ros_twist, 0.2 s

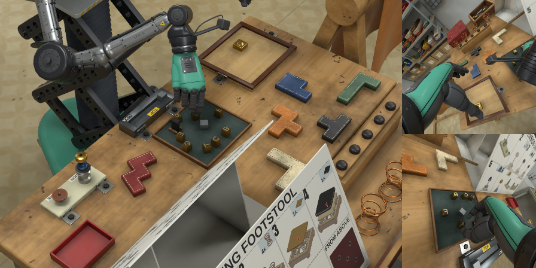R 549 -255 52, 0 0 -100, 73 -69 0, 14, tips 15 26 124, 15 67 126, 7 44 74, -10 40 66, -21 40 59. L 495 -47 240, 0 0 -100, -100 0 0, 96, tips 15 12 123, 21 -106 124, 4 -106 125, -13 -107 122, -28 -104 102. Camera 1206 -1244 1175, -38 59 -72, 83 56 2

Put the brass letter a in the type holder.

right_twist: {linear: {x: -0.003, y: 0.002, z: -0.054}, angular: {x: 0.02, y: -0.01, z: -0.02}}
right_gripper: {position: 0.014}
right_thumb: {thumb_x: 0.000, thumb_y: 0.000, thumb_z: 0.000}
right_index: {index_x: 0.000, index_y: 0.000, index_z: 0.000}
right_middle: {middle_x: 0.000, middle_y: 0.000, middle_z: 0.000}
right_ring: {ring_x: 0.000, ring_y: 0.000, ring_z: 0.000}
right_little: {little_x: 0.000, little_y: 0.000, little_z: 0.000}
left_twist: {linear: {x: 0.000, y: 0.000, z: 0.000}, angular: {x: 0.00, y: 0.00, z: 0.00}}
left_gripper: {position: 0.096}
left_thumb: {thumb_x: 0.000, thumb_y: 0.000, thumb_z: 0.000}
left_index: {index_x: 0.000, index_y: 0.000, index_z: 0.000}
left_middle: {middle_x: 0.000, middle_y: 0.000, middle_z: 0.000}
left_ring: {ring_x: 0.000, ring_y: 0.000, ring_z: 0.000}
left_little: {little_x: 0.000, little_y: 0.000, little_z: 0.000}
